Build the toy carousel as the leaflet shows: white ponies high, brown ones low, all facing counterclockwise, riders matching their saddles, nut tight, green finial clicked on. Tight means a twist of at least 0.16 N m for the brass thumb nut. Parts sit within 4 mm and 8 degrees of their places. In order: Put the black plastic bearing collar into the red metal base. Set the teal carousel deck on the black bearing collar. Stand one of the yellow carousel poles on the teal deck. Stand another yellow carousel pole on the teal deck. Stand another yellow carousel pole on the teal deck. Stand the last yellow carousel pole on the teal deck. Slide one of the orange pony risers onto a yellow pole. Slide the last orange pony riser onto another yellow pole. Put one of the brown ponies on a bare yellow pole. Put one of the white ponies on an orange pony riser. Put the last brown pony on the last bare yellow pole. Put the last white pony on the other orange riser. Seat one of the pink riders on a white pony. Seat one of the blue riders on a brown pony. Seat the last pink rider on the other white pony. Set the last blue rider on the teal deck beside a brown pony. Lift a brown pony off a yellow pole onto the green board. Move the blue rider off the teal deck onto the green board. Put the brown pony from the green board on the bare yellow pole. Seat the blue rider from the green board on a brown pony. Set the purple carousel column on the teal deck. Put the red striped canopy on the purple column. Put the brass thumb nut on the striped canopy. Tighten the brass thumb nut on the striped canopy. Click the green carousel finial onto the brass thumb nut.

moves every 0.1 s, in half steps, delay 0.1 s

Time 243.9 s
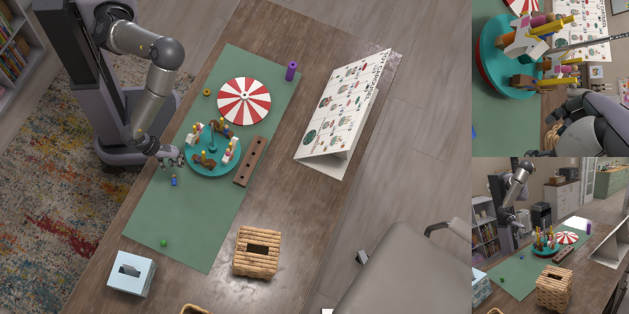C569 R461879384509590457598499519026t513513605i513565606m505536562r492534555e464780428

R492620502490518501500
R496608502
R498574502
R500542502
hold
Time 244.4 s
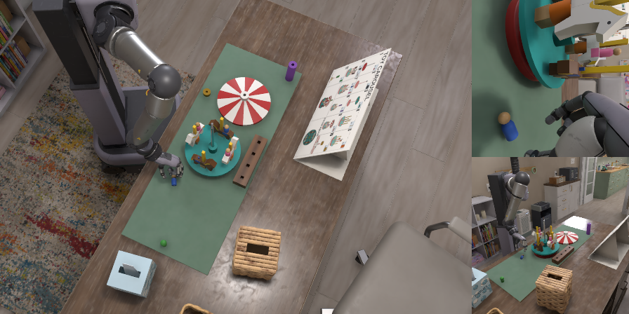C569 R459900383503587451600501508026t513513605i513565606m505536562r492534555e462794416

hold
hold
R500502502
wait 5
R502524502498498498500t500505500i500494500
R502542502
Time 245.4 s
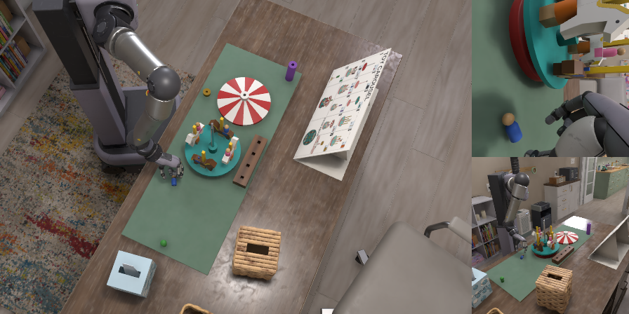C569 R459901384504587451600501508026t513513605i513565606m505536562r492534555e461796415

R500558502t500505500i500494500
R500560500t500505500i500493500
R500552502t500504500i500493500
R500538502t500504500i500493500
R500522502t500504500i501493500
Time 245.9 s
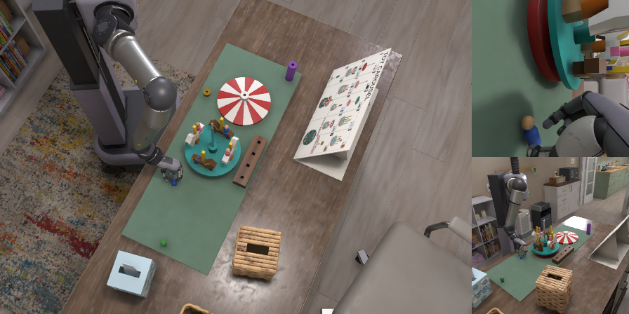C569 R460910384505586450600500509014t513519605i513556606m505536562r492534555e458803410

R500512502t500505500i501493500
Rt500505500i501493500
Rt500502500i500496499
Rt501506498i501493497m500500499r500500499
Rt501511497i502489495m500500497r500500497
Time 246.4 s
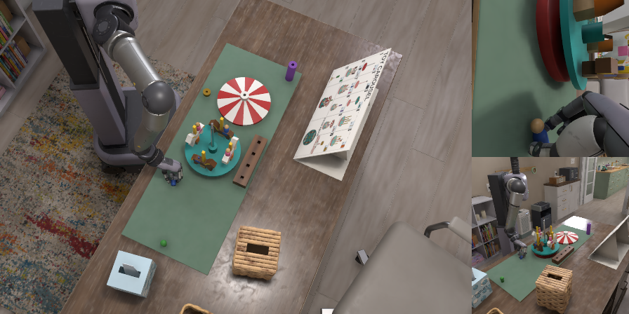C569 R460912384505586450600500509008t513522605i513549607m505536562r492534555e457805409

Rt501513496i502488495
Rt501513496m500500497
R500498502m500500497r500500498
R500482502502502500500r500500498
R502462502506506500500m500500497r500500498
